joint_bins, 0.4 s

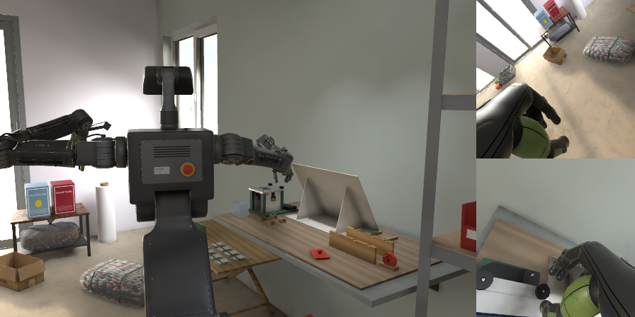R joints 60 58 -44 66 31 -98 83, 509 -606 176, 1 1 -100, 1 -100 -1, 36, tips 15 21 125, 24 72 125, 6 73 125, -10 40 66, -21 39 60. L joints 86 88 -56 144 78 -97 71, 330 328 309, 0 1 -100, -94 -34 -1, 9, tips 15 -29 124, 15 -64 125, 7 -44 74, -10 -40 66, -22 -39 60. Torso joints 422. Base. Camera -1391 128 571, 96 -25 -14, -26 -97 0

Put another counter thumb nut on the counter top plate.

128 128 128 129 130 137 116 91 128 130 127 128 128 128 128 127 127 128 128 128 128 128 128 128 128 128 128 128 128 128 25 128 128 128 128 128 128 128 128 128 128 128 128 128 128 128 128 128 128 128
